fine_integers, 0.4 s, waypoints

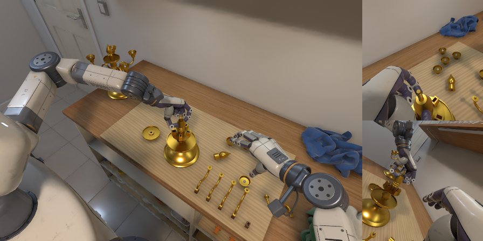R 497 -246 1090, 22 49 -85, 34 77 53, 96, tips 15 -12 123, 21 106 124, 4 106 125, -13 107 122, -28 104 102. L 519 -2 1054, -12 -43 -90, -97 26 1, 17, tips 18 -25 107, 18 -67 108, 6 -45 63, -10 -43 56, -22 -42 51. Base. Camera 131 -288 1603, 54 40 -74, 59 -81 -1
49749,-24610,109005,6049,28488,8202,9600,1494,-1205,12306,2111,10566,12424,396,10634,12532,-1254,10670,12162,-2813,10437,10222,51871,-188,105362,16756,-21788,3812,1668,1784,-2450,10735,1763,-6694,10829,619,-4542,6289,-996,-4297,5570,-2192,-4188,5112,0,0,0

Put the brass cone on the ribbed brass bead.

49725,-24641,109036,6088,28429,8244,9600,1492,-1200,12307,2112,10562,12425,393,10631,12533,-1256,10666,12164,-2815,10434,10224,51867,-185,105040,16759,-21801,3816,104,1714,-3466,10306,1931,-5583,10309,622,-4460,6356,-1007,-4323,5544,-2118,-4096,5087,0,56,1
